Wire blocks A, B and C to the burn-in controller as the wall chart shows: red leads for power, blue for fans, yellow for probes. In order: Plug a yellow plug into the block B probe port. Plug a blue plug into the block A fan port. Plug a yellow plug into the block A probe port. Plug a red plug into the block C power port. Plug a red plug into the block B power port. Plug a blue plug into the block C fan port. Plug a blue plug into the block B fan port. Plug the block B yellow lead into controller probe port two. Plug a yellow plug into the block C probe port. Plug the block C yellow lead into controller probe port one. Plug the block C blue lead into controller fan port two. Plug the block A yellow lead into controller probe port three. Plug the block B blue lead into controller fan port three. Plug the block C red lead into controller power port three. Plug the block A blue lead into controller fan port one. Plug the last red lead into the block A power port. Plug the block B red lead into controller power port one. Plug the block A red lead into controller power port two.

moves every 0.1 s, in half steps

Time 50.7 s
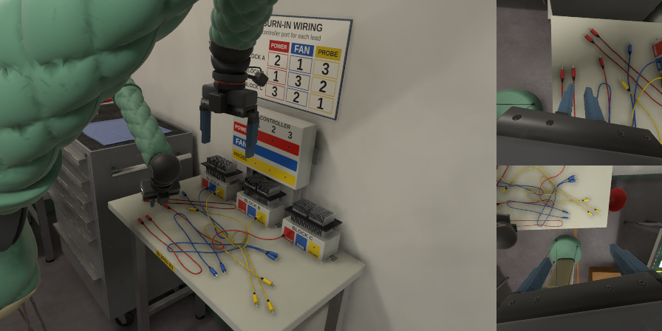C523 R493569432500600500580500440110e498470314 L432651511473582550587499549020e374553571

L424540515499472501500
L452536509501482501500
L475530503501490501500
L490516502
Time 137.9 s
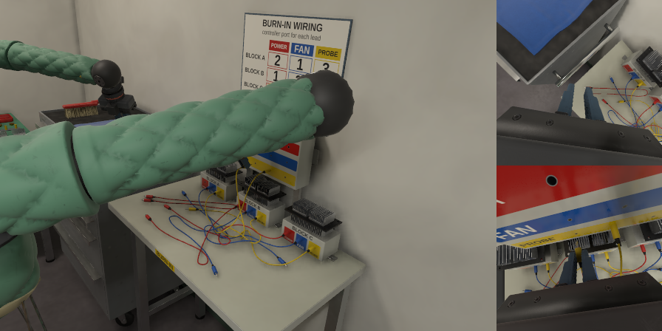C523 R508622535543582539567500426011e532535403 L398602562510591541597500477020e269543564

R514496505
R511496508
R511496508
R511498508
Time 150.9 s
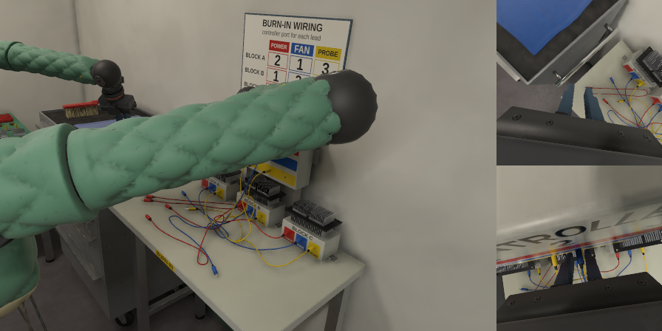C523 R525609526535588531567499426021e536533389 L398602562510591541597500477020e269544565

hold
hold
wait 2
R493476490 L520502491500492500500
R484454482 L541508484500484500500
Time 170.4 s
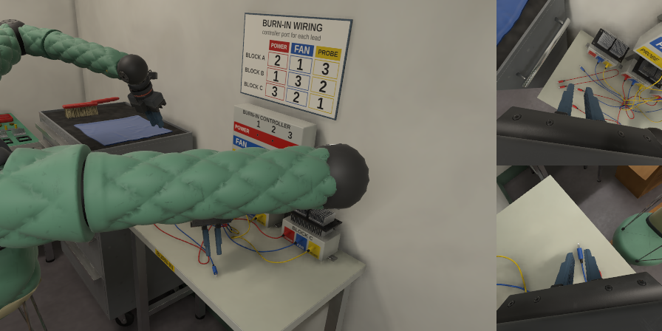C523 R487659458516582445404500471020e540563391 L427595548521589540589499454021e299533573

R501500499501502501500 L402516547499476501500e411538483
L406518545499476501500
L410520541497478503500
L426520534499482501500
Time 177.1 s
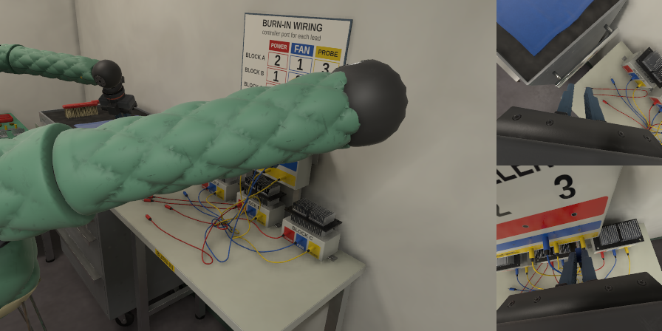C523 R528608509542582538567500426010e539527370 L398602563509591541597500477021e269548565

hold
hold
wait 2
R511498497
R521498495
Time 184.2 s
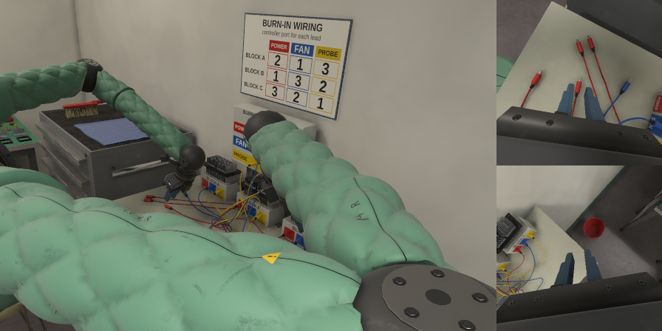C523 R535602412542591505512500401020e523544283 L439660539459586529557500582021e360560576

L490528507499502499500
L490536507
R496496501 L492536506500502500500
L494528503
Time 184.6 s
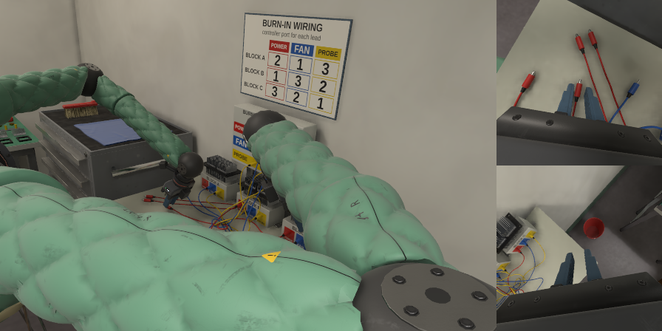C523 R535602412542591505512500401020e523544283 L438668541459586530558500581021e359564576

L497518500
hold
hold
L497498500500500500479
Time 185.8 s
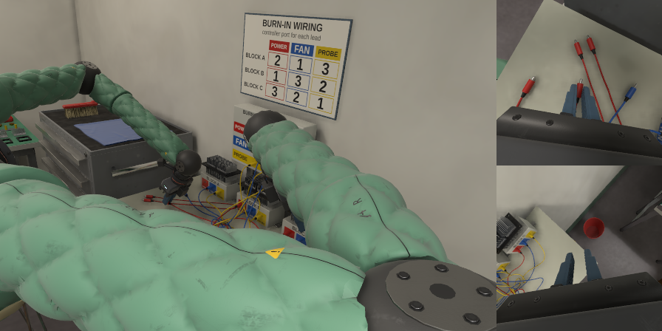C523 R535602412542591505512500401020e523543283 L436666542459586530558500581011e357563577

L445436536500504500500
L466426520500516500500
L501410496500530500500
L534410474501540501500
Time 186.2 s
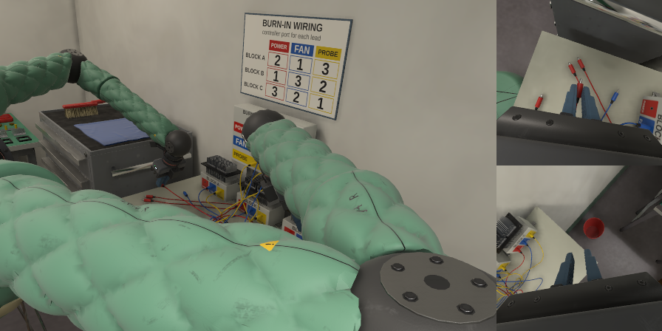C523 R535602412542591505512500401020e523542283 L431647545465587536571500571011e346553578

L550422462500542503500e548454488
L560432458499544501500e556458485
L563436455500544500500e558460484
L567438454501544499500e563462481
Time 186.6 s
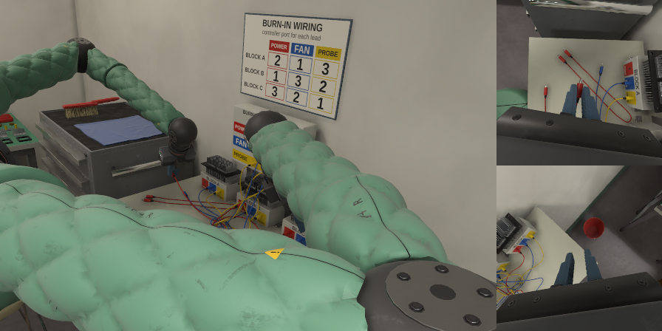C523 R535602412542591505512500401020e523543283 L445633536477586545590500545011e355543575

L570442451500544500500e565466479
L573444451500544500500e563468478
L574446452499544499500e560470475
L577448452499544499500
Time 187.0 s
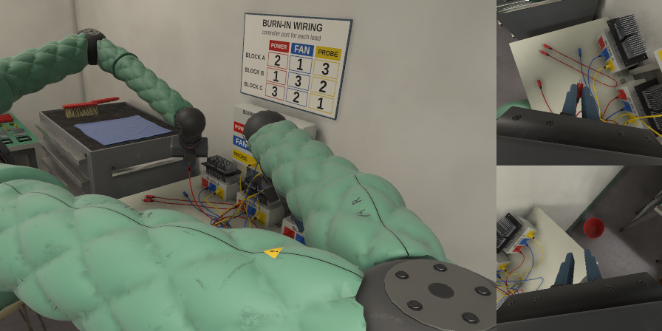C523 R535602412542591505512500401020e523543283 L461622525493586550599501513011e368535570

L577450452500542500500
L579452454500542500500
L580454455500542497500
L584452454500544497500
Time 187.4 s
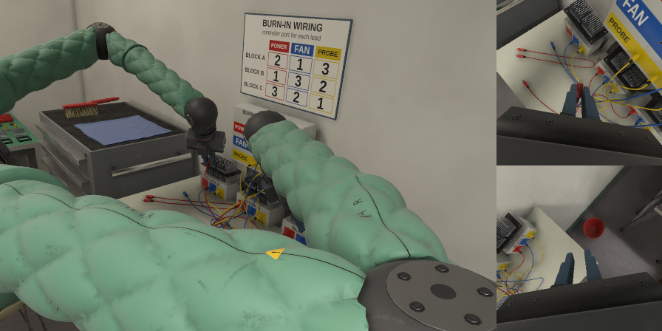C523 R535602412542591505512500401020e523543284 L479612515509586550598500481011e379529565

L584454456500542500500e553480471
L586456458500542500500e550480471
L589458461499540499500
L590460465500540497500
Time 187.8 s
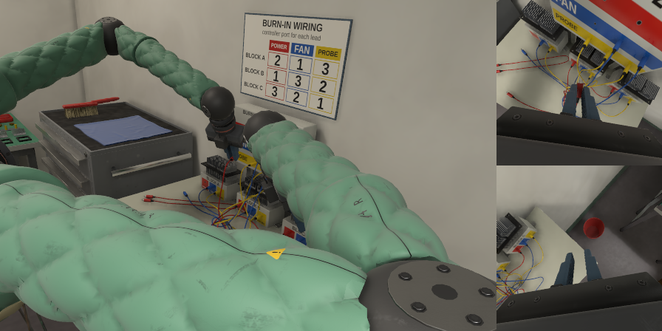C523 R535602412542591505512500401020e523543284 L499603506523586544588501452011e389524559

L594460469500540497500
L596466479499536499500
L597468489499534499500
L592476503500528497500
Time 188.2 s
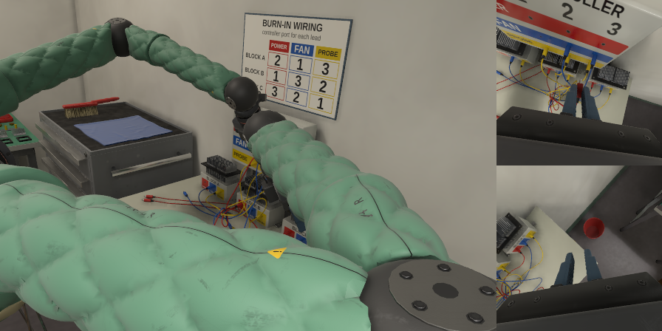C523 R535602412542591505512500401020e523543284 L520596502534587537572500431011e398524554

L577484516501520499500
L555492520
L534496519499504499500
L513496513
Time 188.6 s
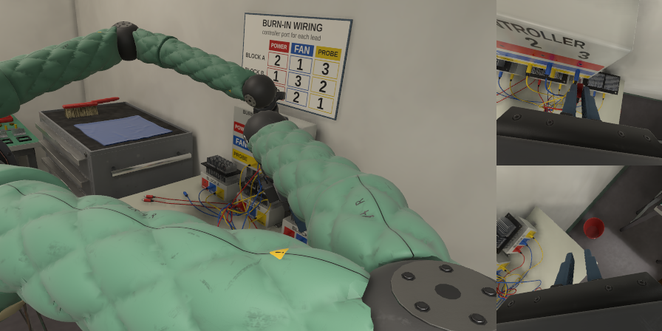C523 R535602412542591505512500401020e523543284 L532596506537587534567500426011e403527551

L502496507
L499496501501500499500
hold
hold
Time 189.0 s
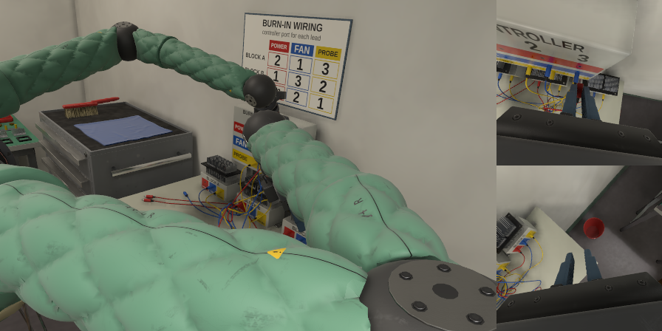C523 R535602412542591505512500401020e523543284 L532595506538586534567500426011e403527551

hold
hold
hold
hold
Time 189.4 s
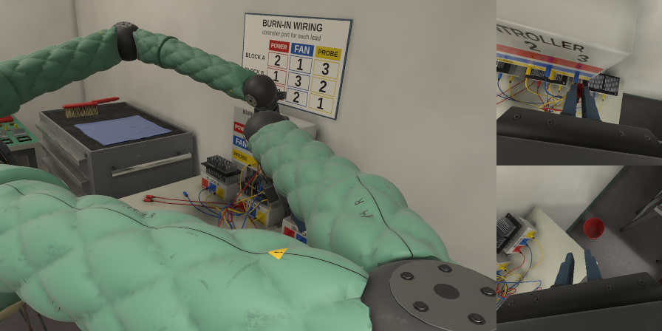C523 R535602412542591505512500401020e523543284 L532595506538586534567500426011e403527551

hold
L496496510
L499496518
L503496520
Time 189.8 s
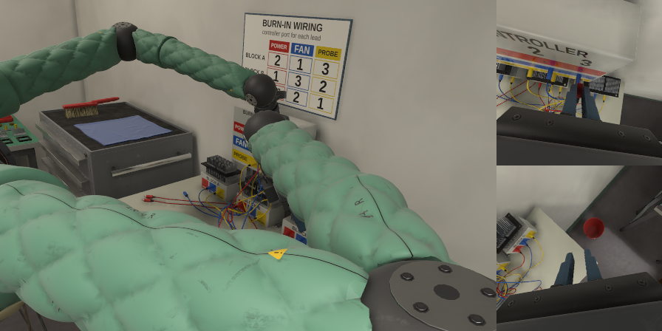C523 R535602412542591505512500401020e523543284 L533595509538586534567500426011e402527551

L507498515
L510498513e515510493
L509496511e517508491
L509494511e515510493
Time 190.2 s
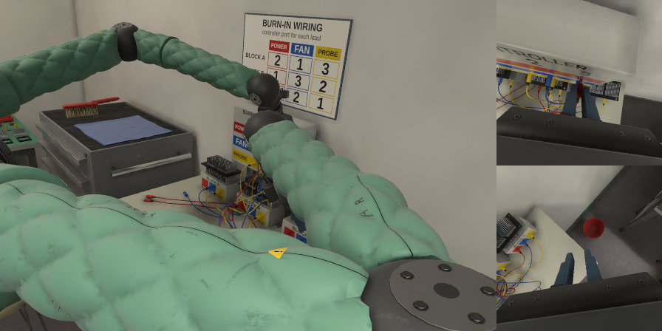C523 R535602412542591505512500401020e523543284 L535595512537586534567500426011e403527551

L509496511e515512493
L512496514500500500500
L514496517
L513498515
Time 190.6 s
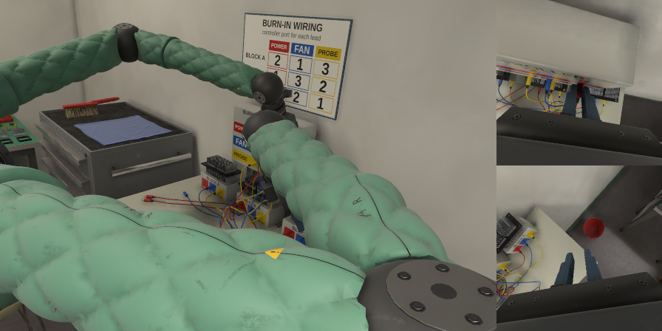C523 R535602411542591505512500401020e523543284 L537595513536587533567501426011e404528550

L507498510
hold
hold
L503496506
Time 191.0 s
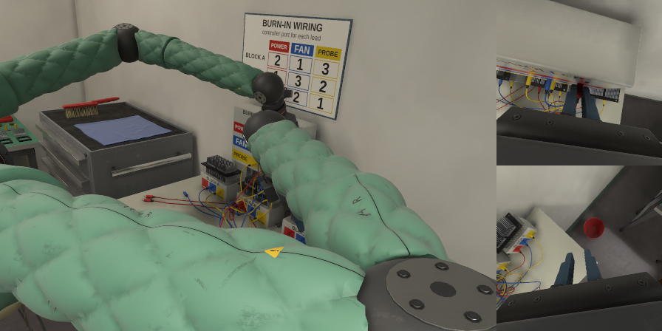C523 R535602412542591505512500401020e523543284 L537595513536587533567501426011e405528550

L499496501
L497496500
L496496499
hold
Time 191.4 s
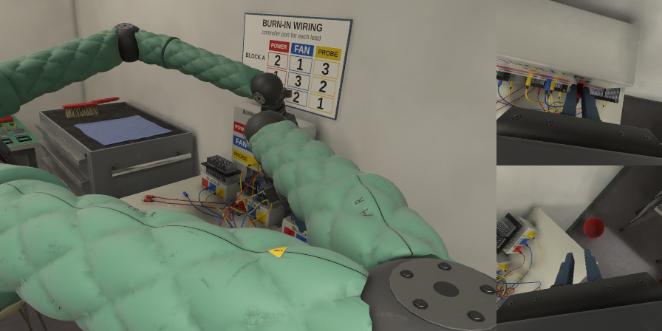C523 R535602412542591505512500401020e523543284 L537595513537587534567500426011e404528551

hold
L496496499499502499510
L497496500
L497496500500500500500
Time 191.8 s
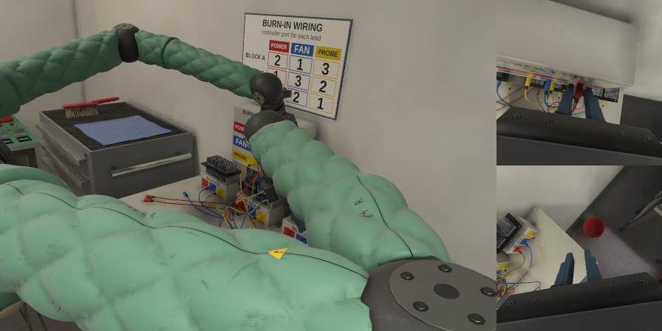C523 R535602412542591505512500401020e523543284 L537595513537587533567500425021e404528551

hold
hold
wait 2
L496498501
hold
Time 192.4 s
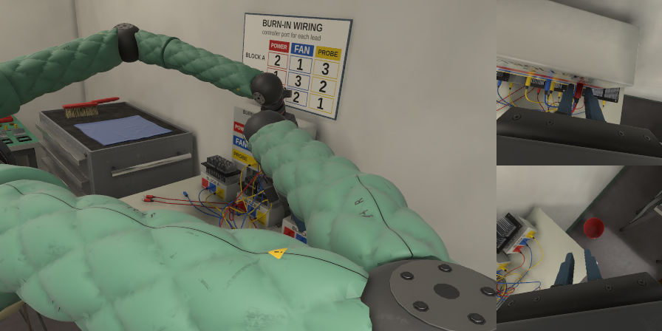C523 R535602412542591505512500401020e523543284 L537595513537587534567500426021e404528551

hold
hold
L487474493
L474452486
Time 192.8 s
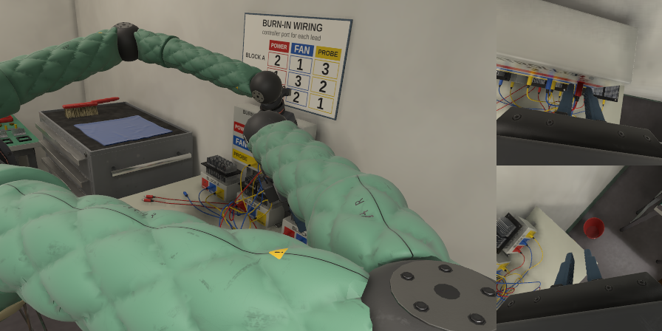C523 R535602412542591505512500401020e523543284 L536592512537587534567500426021e403527551

L449442487
L425456494
L407484518
L402512541
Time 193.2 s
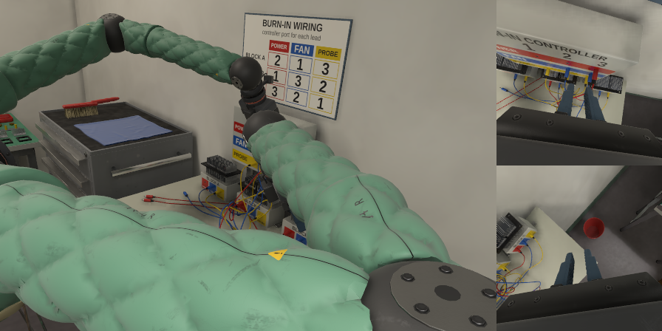C523 R535602412542591505513500401020e523543284 L520586513538586534567500426021e392522556

L402530558500496500500e423516545
L408540561500492500500
L413546561500484500500
L415552559500474500500
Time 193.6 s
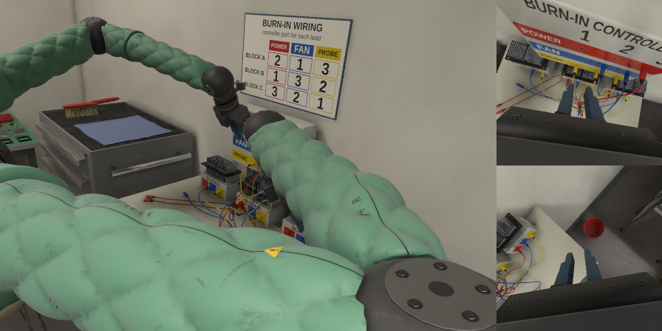C523 R535602412542591505512500401020e523543283 L501596526535586537573500432021e374525566

L417556562503466500500
L417558562503460500500e465528519
L423562559501458499500e475528515
L426564559501456499500
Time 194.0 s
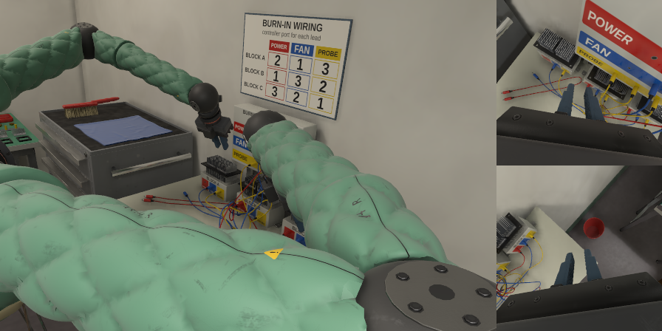C523 R535602412542591505512500401020e523543283 L484609539523585547590499456021e363530571

L429568556503454500500
L431568553503454500500
L433570552503452500500
L434572550504452501500
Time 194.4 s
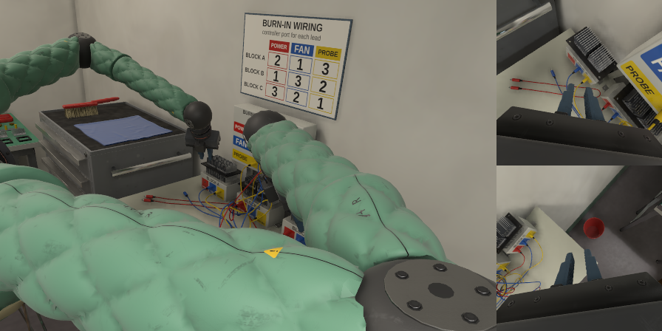C523 R535602412542591505512500401020e523543283 L472622550508584553599500485021e358539574

L434578548504452501500
L437580545503452500500e502548507
L441582543503452500500e507546504
L447582540504456501500e507550504
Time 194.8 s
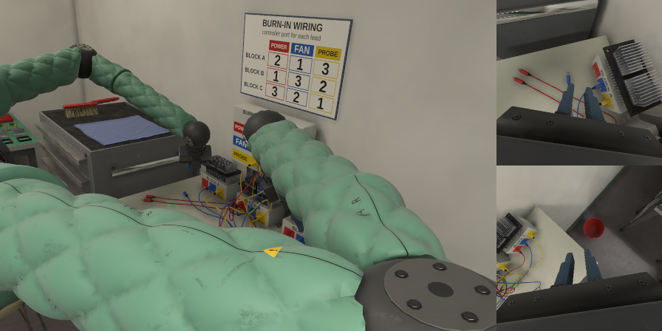C523 R535602412542591505512500401020e523543283 L457643561486583554597500525021e356548576

L454582533504462501500
L462576525503468500500
L473560516500478500500
L487538507500490500500
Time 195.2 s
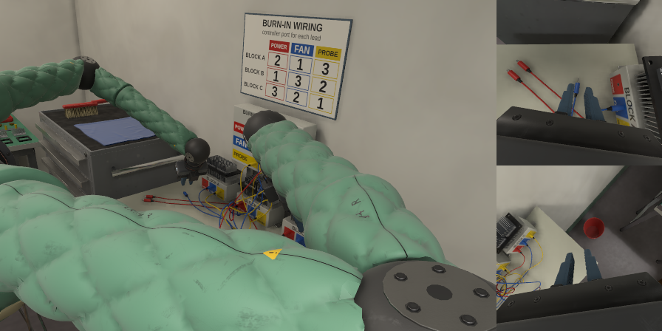C523 R535602412542591505512500401020e523543283 L451658566474582551590500544021e356558577

L494520503
L497506500
hold
hold
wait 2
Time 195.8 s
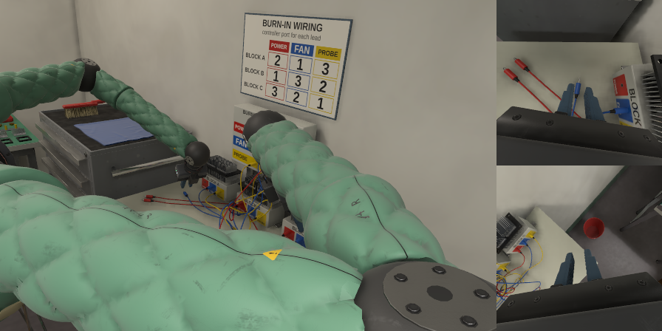C523 R535602412542591505512500401020e523543283 L451660566474582551590500545021e357560577

hold
hold
L499498499
hold
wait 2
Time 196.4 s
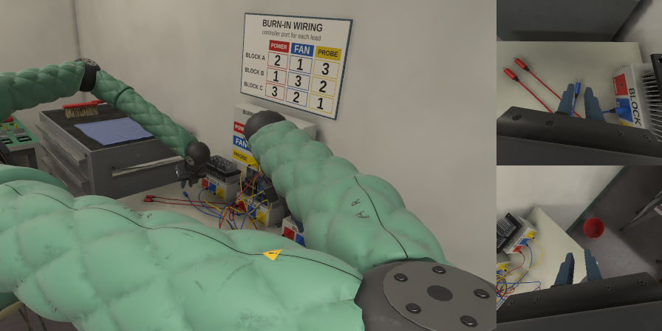C523 R535602412542591505512500401020e523543283 L451660566474582551590500545021e357560576

L496512504499498499500
L494528509
L494536509499500499500
L497534506
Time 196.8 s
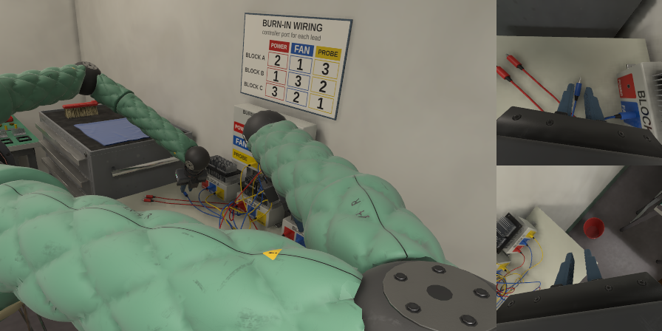C523 R535602412542591505512500401020e523543283 L450666567474583550589500545021e357563577

L497526503
L497518500
L497508500
L497500500
